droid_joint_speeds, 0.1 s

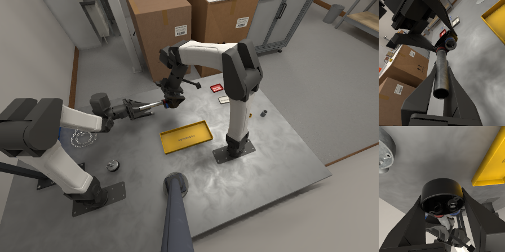R joints 26 15 94 63 60 -73, 364 -100 96, -11 50 -86, -98 -19 1, 64. L joints 19 17 141 -47 32 104, 354 21 118, 18 -97 -19, -55 5 -83, 19. Camera -96 -22 630, 48 -17 -86, -33 -94 0

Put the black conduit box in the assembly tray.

[0.00, 0.00, 0.00, 0.00, 0.01, 0.00, 0.28, 0.01, -0.16, -0.18, 0.29, 0.01, -1.87, 0.88]
